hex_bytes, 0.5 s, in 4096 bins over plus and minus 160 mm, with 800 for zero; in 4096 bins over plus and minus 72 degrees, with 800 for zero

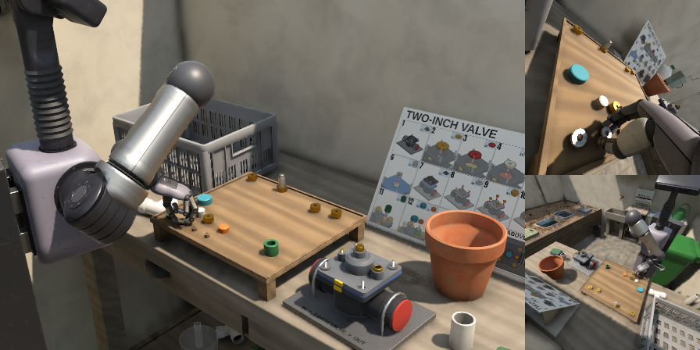R -217 696 1272, 4 100 0, 100 -4 -2, 14, tips 13 26 104, 20 52 105, 5 53 105, -8 34 52. Base. Camera 768, -2 42 91, 100 4 0

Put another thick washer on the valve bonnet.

801808736800800800FF1800800800800800800800800800800800800800800800
